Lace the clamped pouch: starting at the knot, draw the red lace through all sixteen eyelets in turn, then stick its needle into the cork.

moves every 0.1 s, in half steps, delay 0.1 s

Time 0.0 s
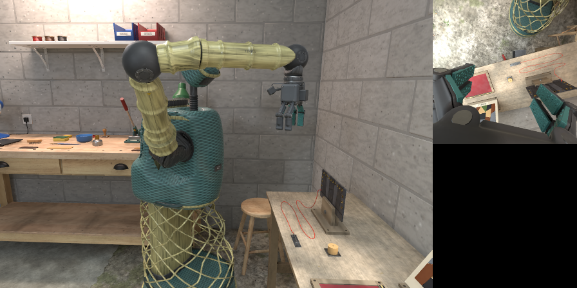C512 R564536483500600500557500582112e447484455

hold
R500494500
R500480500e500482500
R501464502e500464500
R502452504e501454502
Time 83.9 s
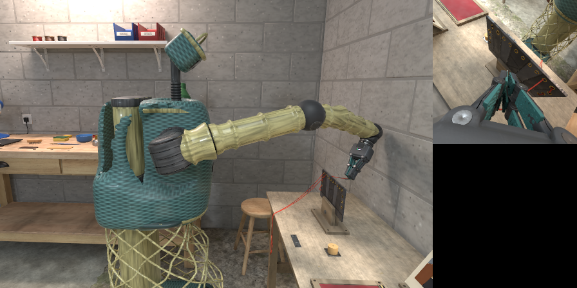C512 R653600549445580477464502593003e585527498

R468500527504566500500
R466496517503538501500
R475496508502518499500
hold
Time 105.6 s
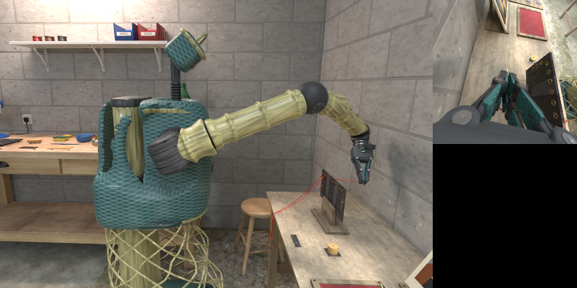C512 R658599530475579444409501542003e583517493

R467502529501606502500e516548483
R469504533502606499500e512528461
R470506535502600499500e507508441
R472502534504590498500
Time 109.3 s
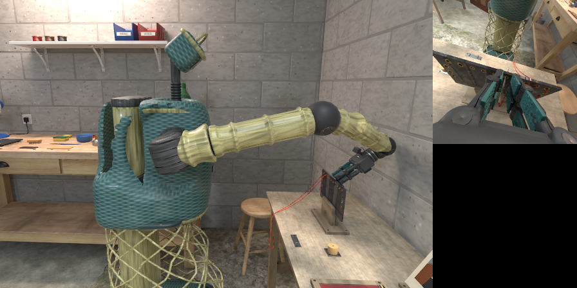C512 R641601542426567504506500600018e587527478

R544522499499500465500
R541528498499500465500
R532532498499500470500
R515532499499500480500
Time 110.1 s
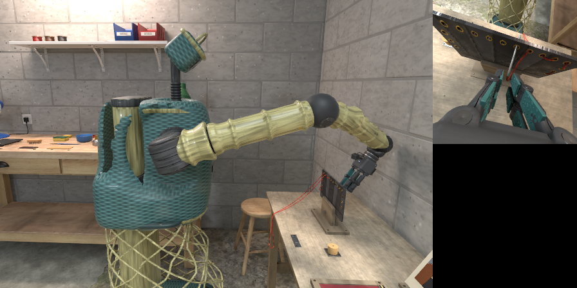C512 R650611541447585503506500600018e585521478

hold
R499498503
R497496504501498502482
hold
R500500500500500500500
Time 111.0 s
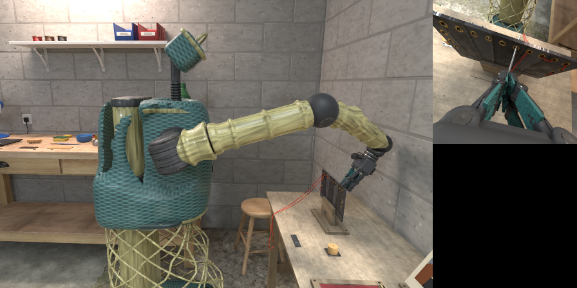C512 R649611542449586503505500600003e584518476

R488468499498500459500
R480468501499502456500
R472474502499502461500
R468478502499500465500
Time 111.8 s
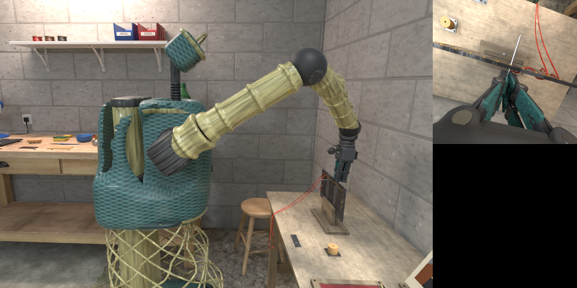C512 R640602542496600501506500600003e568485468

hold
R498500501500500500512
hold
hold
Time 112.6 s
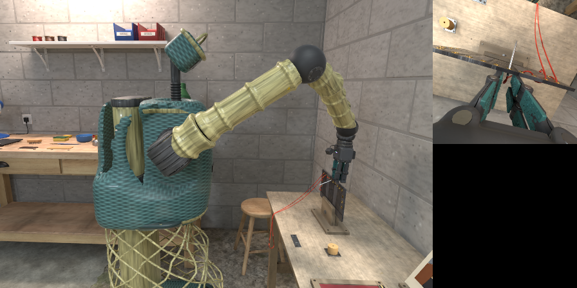C512 R640601542495600501506500600018e567484468

R483454502499500503500
R453466505501500506500e480474485
R427482505500500509500e477474480
R415498504500500509500e478476482
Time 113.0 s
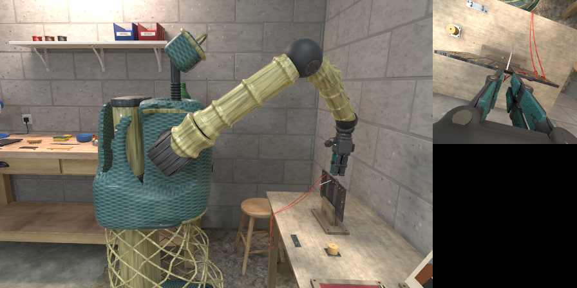C512 R633593543493600501506499600018e563478465

R437520504499500507500
R470536503501500506500
R496544502
R508540498
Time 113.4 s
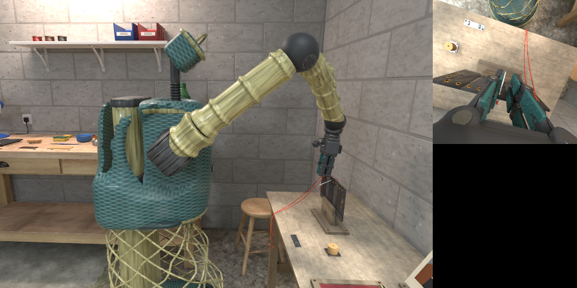C512 R622598543488599501506500600018e563479465

R506522499
hold
hold
hold
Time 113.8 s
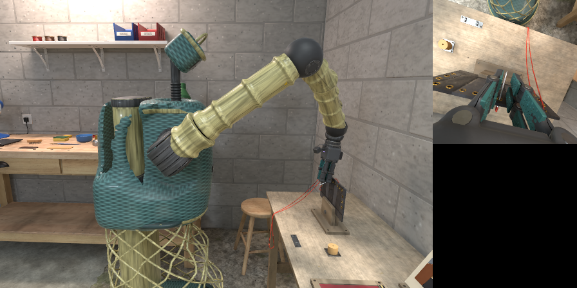C512 R624602543488599501506500600018e564480466

R504500498498500501490
R506502499
R504502500499500498500
R502500499
hold
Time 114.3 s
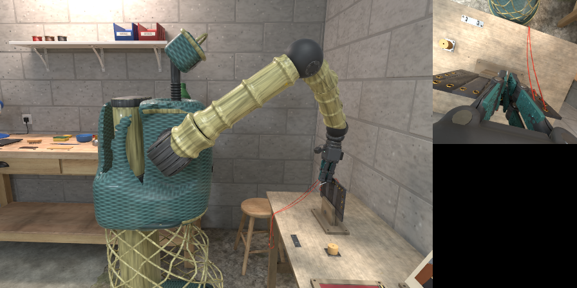C512 R625602543488599500506500600006e564480466

R500500500500500500494
hold
hold
hold
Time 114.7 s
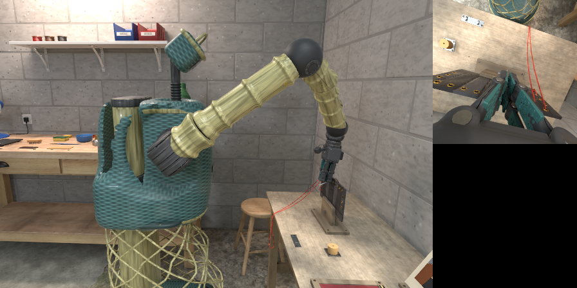C512 R624602543488599500506500600003e564480466

R500500500501500502500
R496500500500500509500
R489500501501500515500e516524488
R477500502502500523500e521532483
R465502501502500528500e521532483
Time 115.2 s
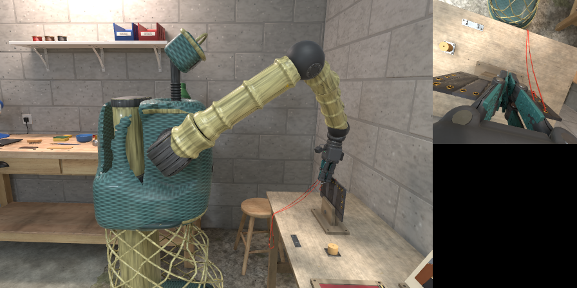C512 R623602543480598501506500600003e567485464

R466500503502500521500e514522489
R469496504501502515500
R461492506499504516500
R451488508501504520500
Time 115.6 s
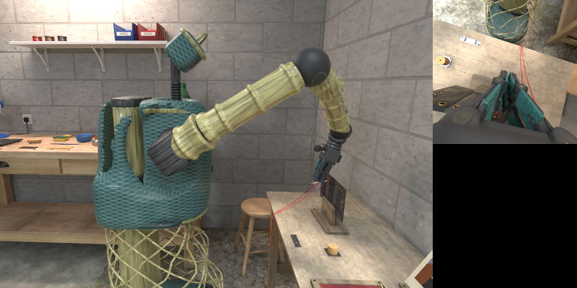C512 R615602543465594502507500600003e569487462

R443488510502506521500
R439490512502508519500e500506482
R437492517503508514500e497500484
R438496519500510509500e494492492
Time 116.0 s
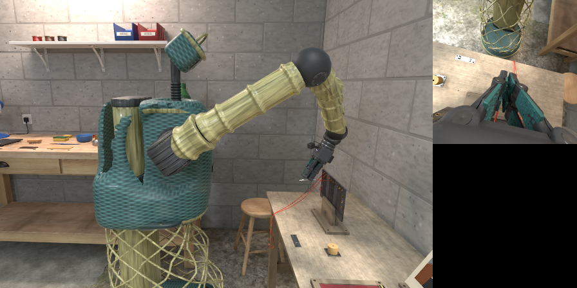C512 R602600546453588506512500599003e568487459

R437498522500510504500
R434498525501510502500
R427498524501508502500
R420498523501506502500
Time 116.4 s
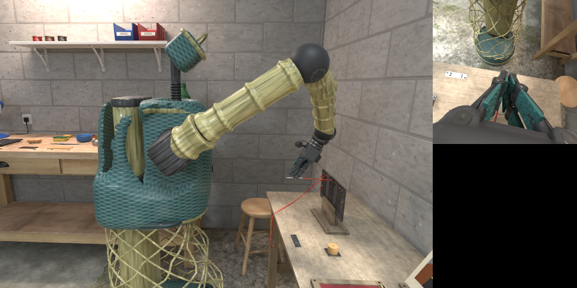C512 R588600551451587509519501598003e565482460

R413500522e483478502
R406498521e483478502
R403498520e481476507
R401498521e482474513
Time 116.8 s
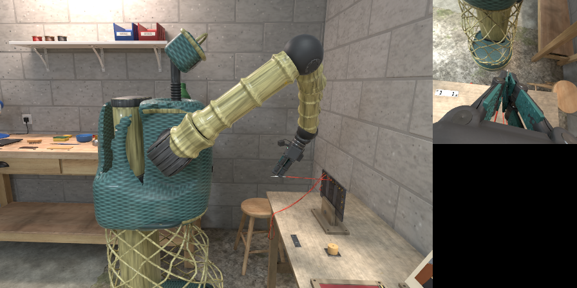C512 R569600556451587510521500598003e560476462

R401500521e483476515
R403500520e485478519
R407500519e485480520
R418500518e487482520
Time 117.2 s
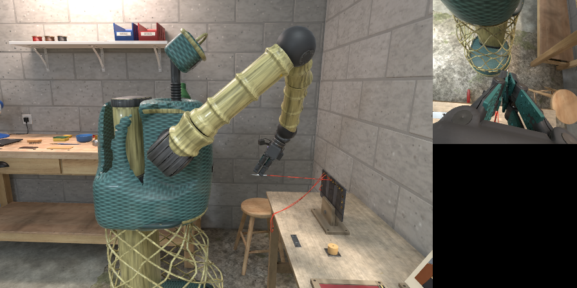C512 R547600561451587510521500598003e556470466

R438498515e492488515
R460500509e495494509
R479500503e499500503
Re501502497
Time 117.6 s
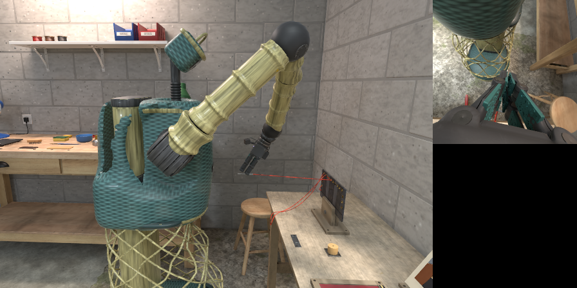C512 R535600563451587510521500598003e554468469

hold
hold
B499500500
B495500500
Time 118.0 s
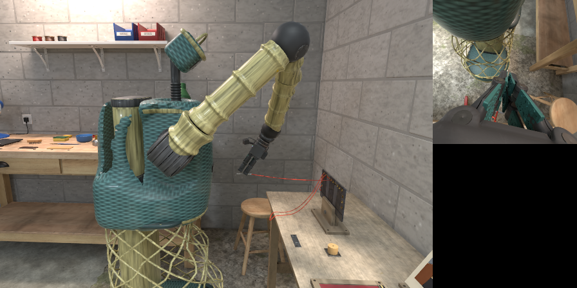C512 R535600563450586510521500598003e554469469

B489500500
B482500500
B476500500
B470500501
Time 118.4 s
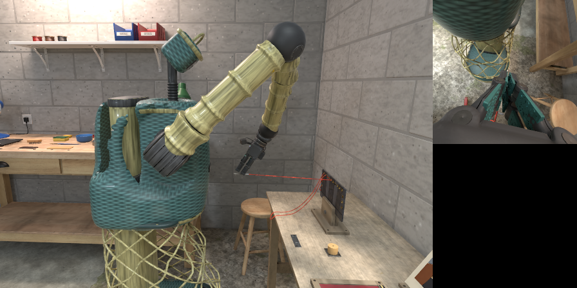C512 R529600564451586511521500598003e547469469

B464500501
B458500501
B453500500
B449500500
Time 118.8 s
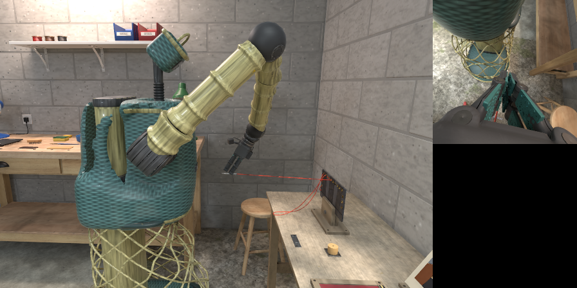C512 R512600565451586510521500598003e529469471

B444500500
B440500501
B437500501
B433500500
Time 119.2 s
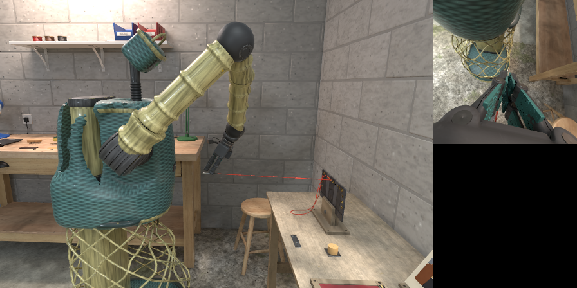C512 R487600566451586510521500598003e503468472

B431500500
B430500500
B429500500
B428500501
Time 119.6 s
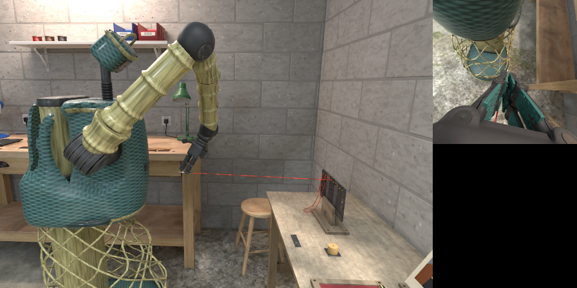C512 R457600568451587510521500598003e472468474

B428500501
B429500500
B430500500
B432500501
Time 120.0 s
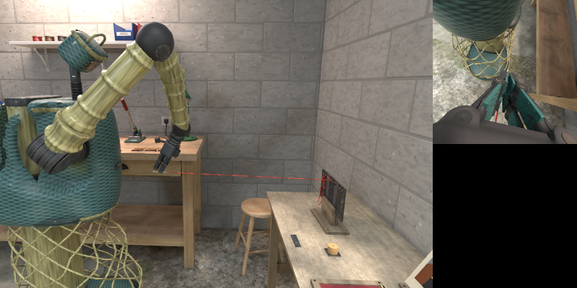C512 R425600569451587510521500598003e440468476

B433500501
B436500500
B441500500
B444500500
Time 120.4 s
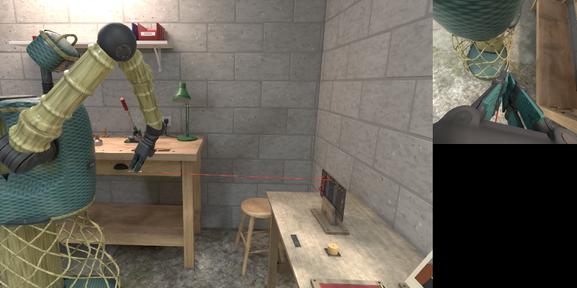C512 R396599571451587510521500598003e412468477

B448500500
B453500500
B459500500
B464500501
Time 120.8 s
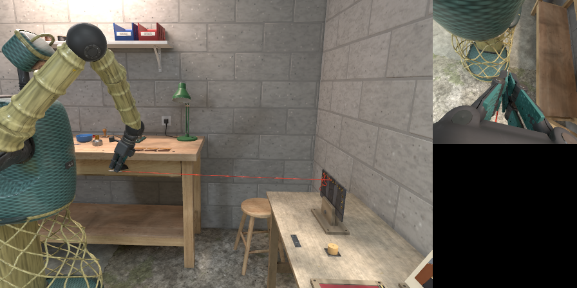C512 R373599572451587510521500598003e391468478

B469500501
B476500500
B482500500
B488500500
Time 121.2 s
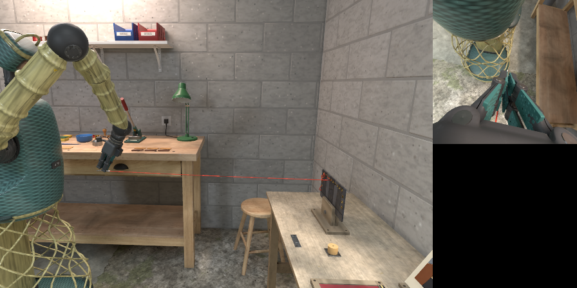C512 R361599573451587510520500598003e380468479

hold
hold
hold
R498500501
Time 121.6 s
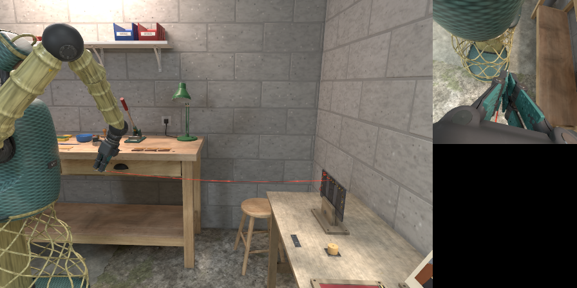C512 R359600573450586510520500598003e379469479

R492498502
R489500501
R489500501
R489500501
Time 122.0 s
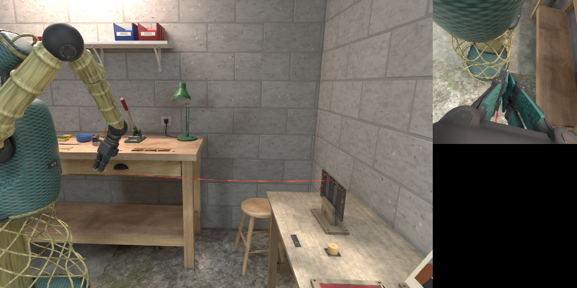C512 R357600573451586510520500598003e378468480

R489500501
R489500501
R487500502
R487500502
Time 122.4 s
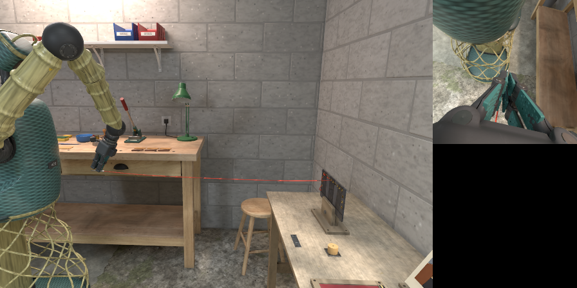C512 R355600573451586510520500598003e378467480

R489500501
R489500501
R487500502
R487498502
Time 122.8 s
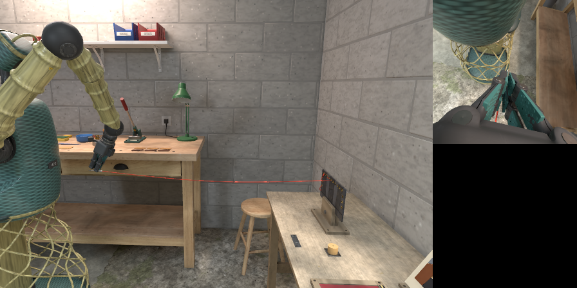C512 R352600574451586510520500598003e377467481

R488498503
R490500503
R489500501
R487500502
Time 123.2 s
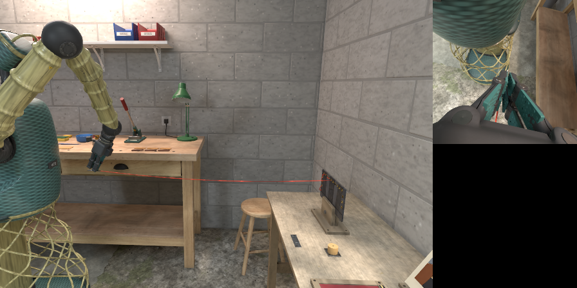C512 R350600574451586510520500598003e377466482

R487500502
R487500502
R489500501
R489500501
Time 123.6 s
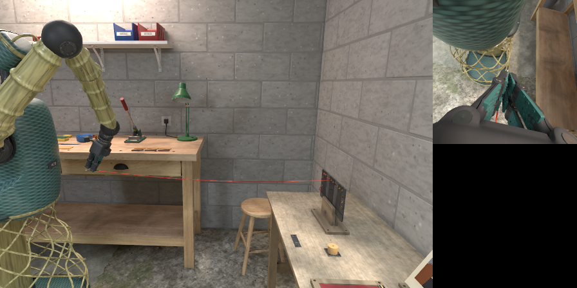C512 R347600574451586510520500598003e376465483

R489498501
R487498502
R487500502
R489500501e503502501
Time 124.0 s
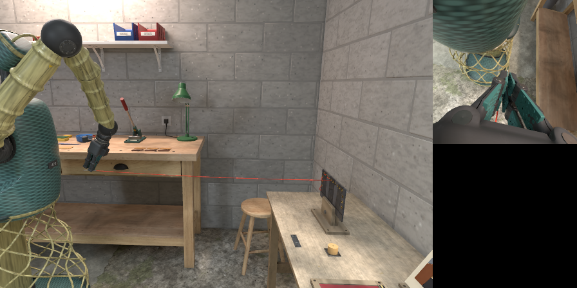C512 R345599575451586510520500598003e375464484

R502500499e502500499
hold
hold
hold
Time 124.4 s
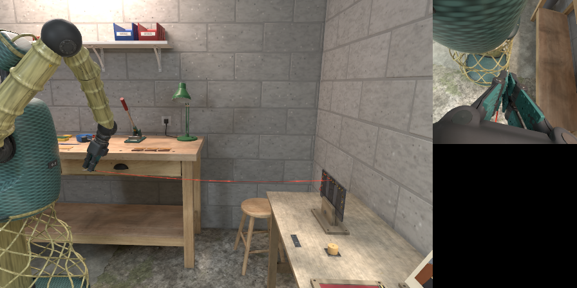C512 R345600575450586510520500598003e375464484

hold
hold
hold
B503500500
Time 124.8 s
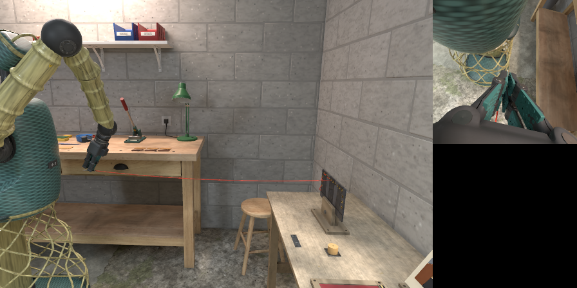C512 R345600575451586510520500598003e375464484

B508500500
B514500500
B521500500
R501500502 B527500500
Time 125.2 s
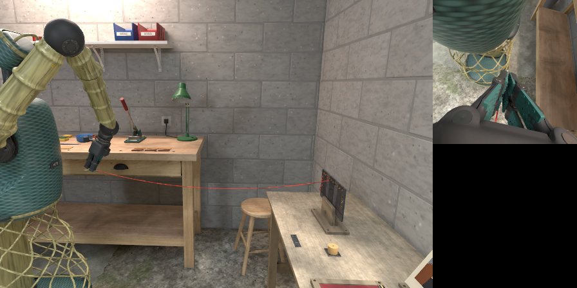C512 R349599574451586510520500598003e381464484

B532500499
B538500499
B544500500
B549500500
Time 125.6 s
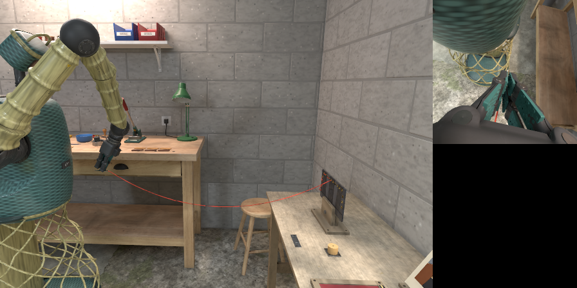C512 R365599574451586510521500598003e398464483

B553500500
B558500500
B561500500
B564500499
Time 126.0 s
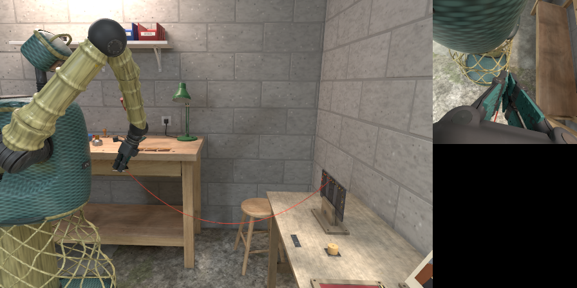C512 R389599572451586510521500598003e423464482

B567500499
B569500500
B571500500
B572500500
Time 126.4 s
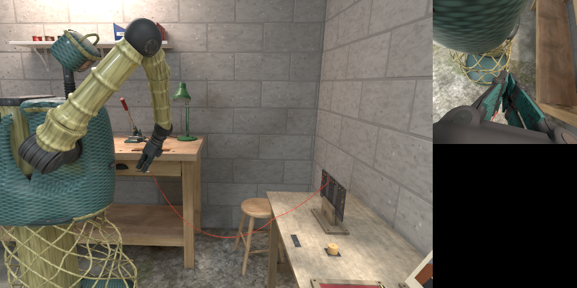C512 R419599571451586510521500598003e453464480

B572500500
B572500499
R500500500 B571500499
B570500500
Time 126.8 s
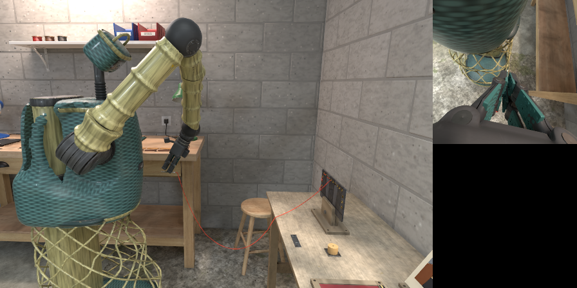C512 R451600569451586510521500598003e485464478

B568500500
B566500500
B563500500
B559500500
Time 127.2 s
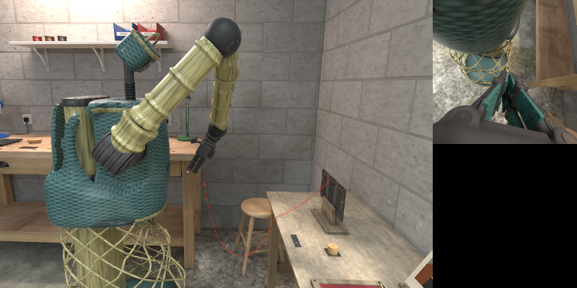C512 R481600568450586510521500598003e514464477

B555500500
B551500499
B547500499
B541500500
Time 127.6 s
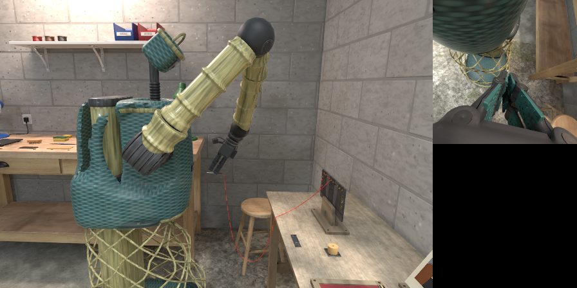C512 R505600566450586510521500598003e537464475

B535500500
B530500500
B524500500
B518500500
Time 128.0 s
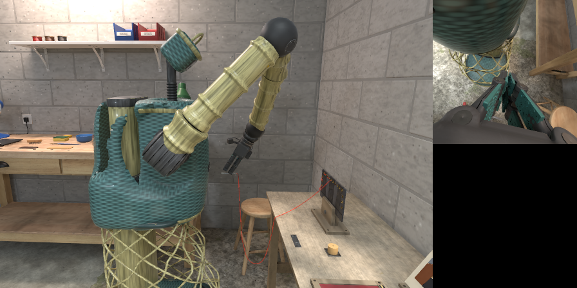C512 R520600565450586510521500598003e551464475

B512500500
hold
hold
hold
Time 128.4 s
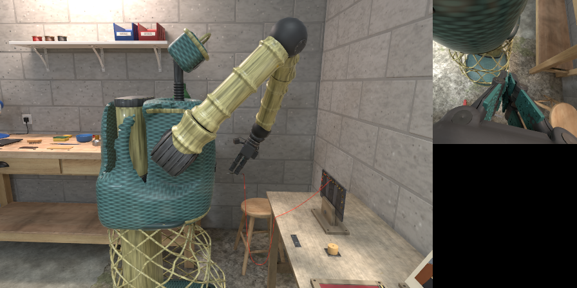C512 R524600565450586510521500598003e554464474

R515498486500488500500
R534498470501474502500
R556498450499456503500
R574498433497440504500
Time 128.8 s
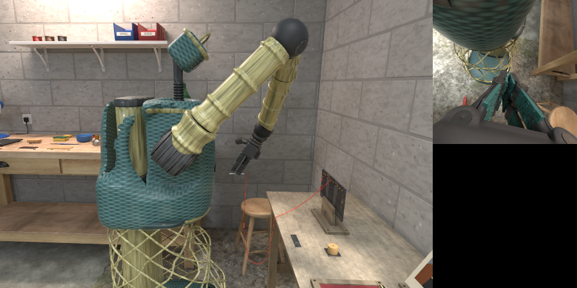C512 R529599560449586504507500600003e557468470

R586496425497430504500e532538469
R591496422497424504500e530536474
R595496425496422502500e522526489
R596496433496418502500e517520503
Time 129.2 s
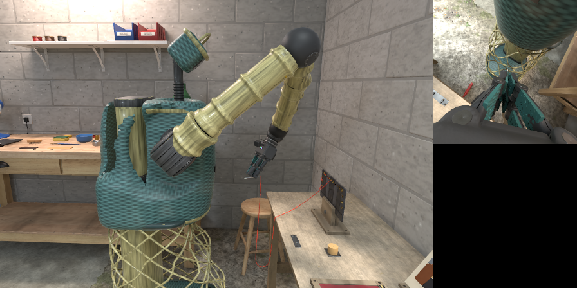C512 R548598543452584477456499590003e563476463

R598496454496410500500e516516523
R600496473495404498500e515512540
R603496488495400498500e512510543
R603498497495396498500e508506534
